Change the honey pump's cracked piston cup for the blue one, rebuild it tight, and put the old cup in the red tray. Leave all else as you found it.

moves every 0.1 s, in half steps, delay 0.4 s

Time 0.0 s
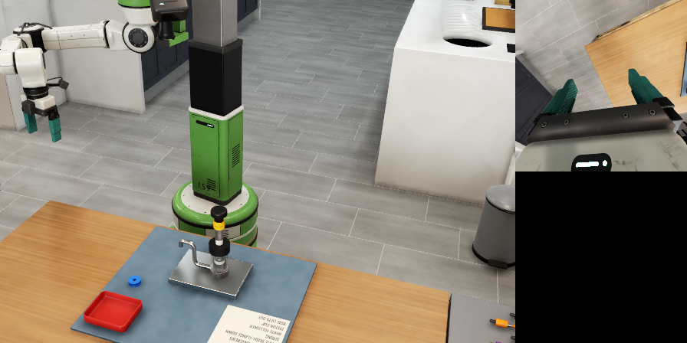C530 R346699644500600500586500448094e319649721

hold
B500504503
B501514510
B501527519
B501539526
B501548532
B500553536
B500553537
B501550535
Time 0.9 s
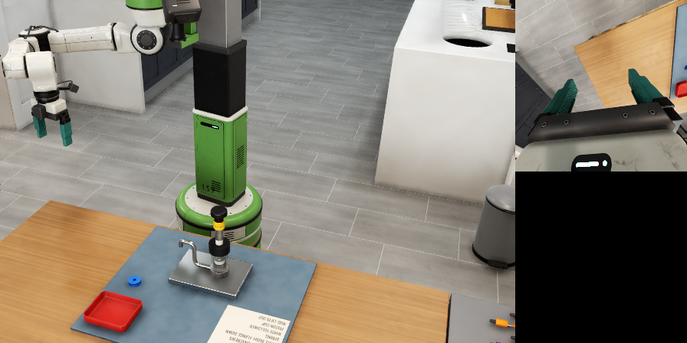C530 R364699632500600500588500453094e332649708

B501543531
B501534524
B501522515
hold
hold
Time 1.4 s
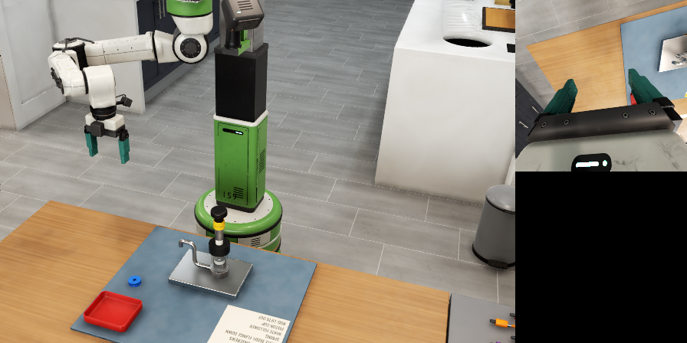C530 R406699610500600500593500464094e362649683

hold
hold
hold
hold
R522494497499502492474
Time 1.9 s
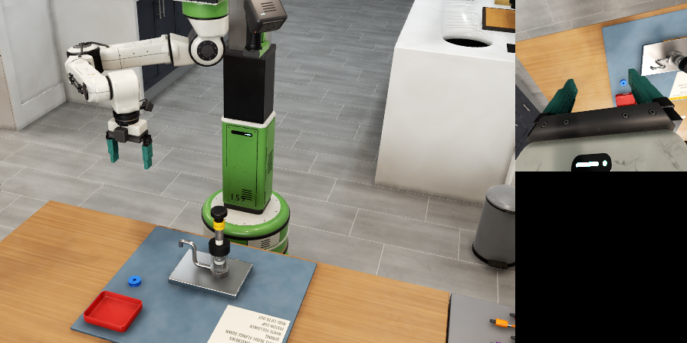C530 R419699604500600500595500468094e376649673

R546488494498502480500
R569480490498504470500
R591468487499506460500
R619448485499510446500
R635428486502512435500
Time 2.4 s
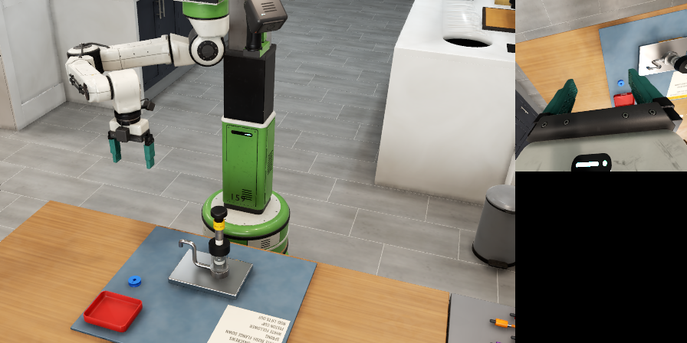C530 R424698603506600499594494467090e376651673

R629418484506512433500
R615412486508512437500
R603402487513514438500
R597392486516516436500
R588382481522516433500
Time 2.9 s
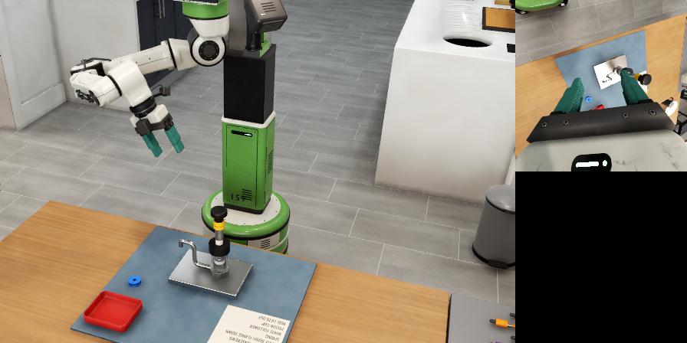C530 R451685600547588498580456460068e379660667

R578374478526516434500
R563378474529516438500
R549386472531516442500
R536390465535514443500
R529392458538514445500e531522470
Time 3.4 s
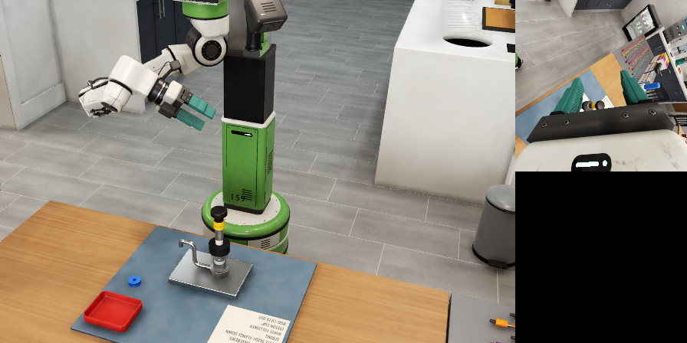C530 R478654596590544499534428440068e389674655

R520398451540516447500e529518472
R514404446540516449500e529518474
R509412439542516449500e529518474
R504420431544516448500e531514472
R499432424544516450500e529512474
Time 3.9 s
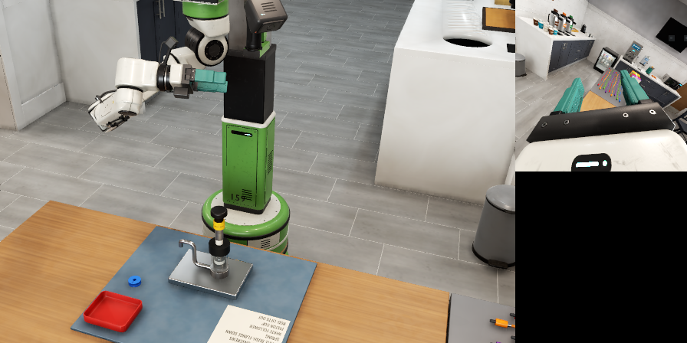C530 R488625586600497493492446416068e397680646

R496442420545518452500
R492450416545520452500
R488458415545520452500
R480466416544516450500
R474476421546514448500
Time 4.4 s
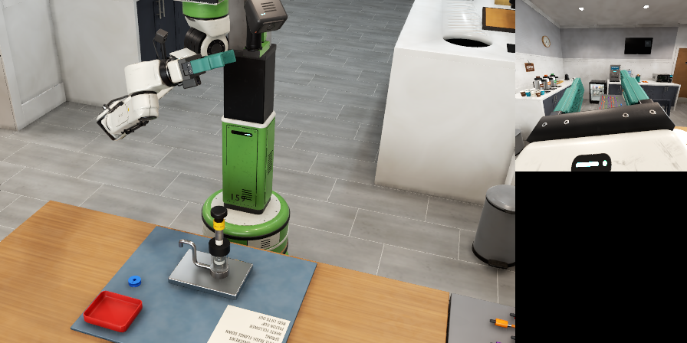C530 R489606568588461471465492407068e405683639

R471486425548510448500
R471496429546506448500
R473506431546502450500
R474518433547500452500
R478528436547500454500
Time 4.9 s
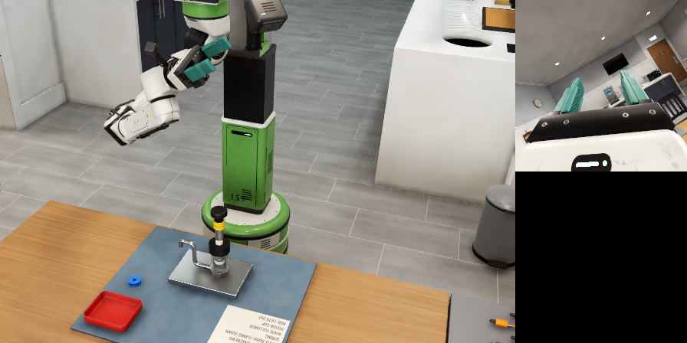C530 R484598549563447444461541417068e410684634

R485538439547500456500
R493552440550502462500
R499566440554504465500
R507586441561506472500
R514606446568506478500
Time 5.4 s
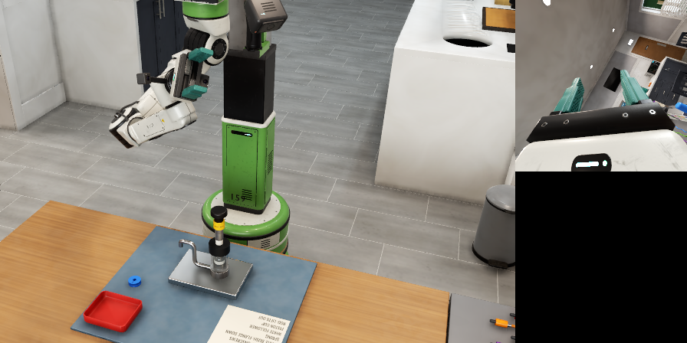C530 R477603529539455420493585448068e416683629

R513620460569510486500
R513626476568510494500
R511622493564510500500
R507618507561510503500
R505628526565510506500
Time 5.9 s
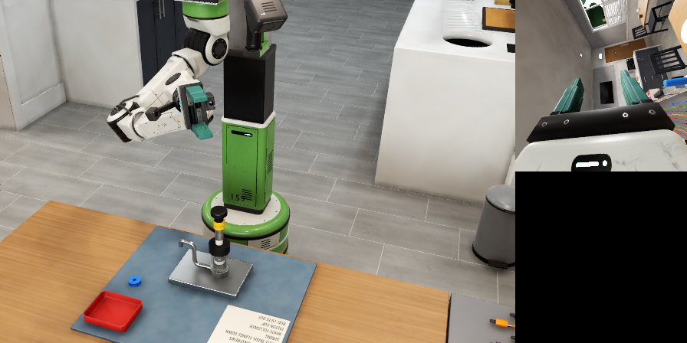C530 R479628515527497404514599501068e415674625

R503638542572510509500
R503626554568508510500
R502614564564508510500
R500606581566508510500e510482487
R500602597572508511500e512484486
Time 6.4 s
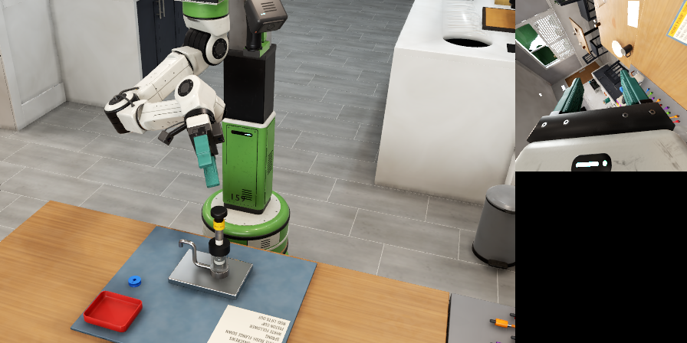C530 R481658517519547414514585550068e415668622

R501594611572508511500e515492488
R506578616570506510500e511484489
R507556606560506509500e501462490
R504536586547504506500e495448491
R503520558533502504500e495458495
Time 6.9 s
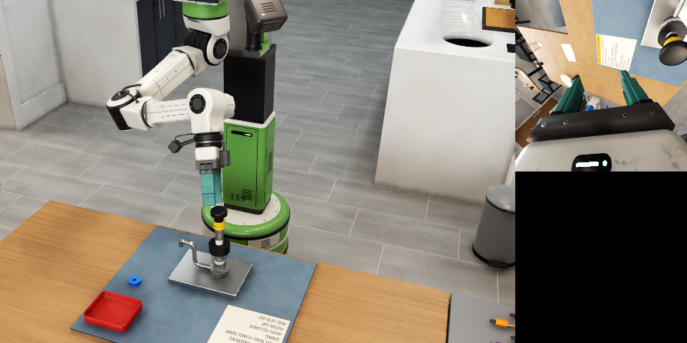C530 R481688538507590456513542590068e417664619

R500510536520502502500e498472496
R502504516e500488498
R501502506e498494500
Re500500500
R500498500500500500500
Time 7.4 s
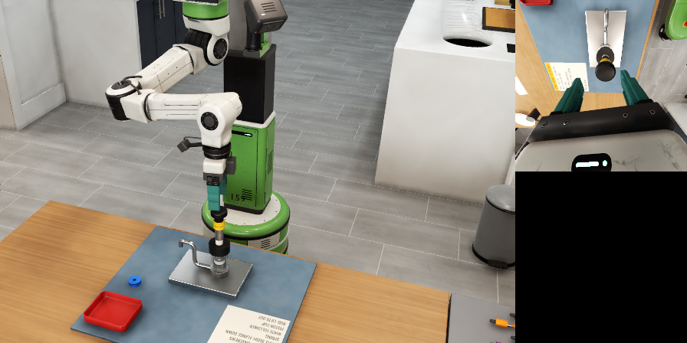C530 R482700560500600498515502599068e418656617

hold
hold
hold
hold
hold
R502500500
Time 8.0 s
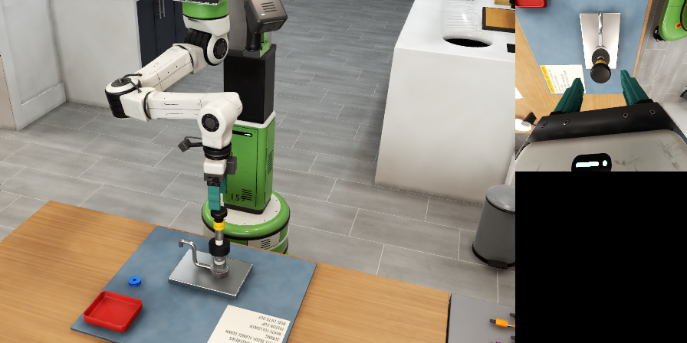C530 R482700561500600500516500599068e417654617

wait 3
R500512500
R502528498
R504542498
R504548500
R502542500
R500532500
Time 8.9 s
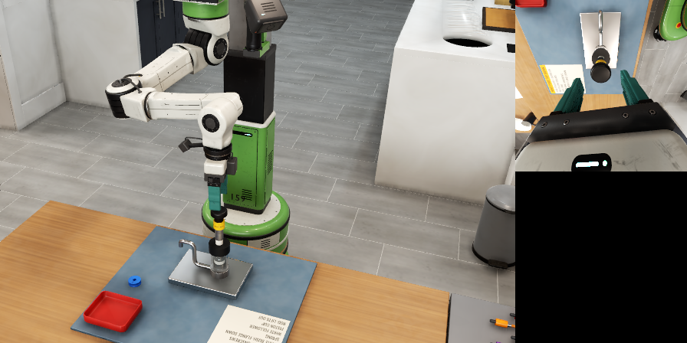C530 R482701561500600500516500599068e418655617

R500516500
hold
hold
hold
hold
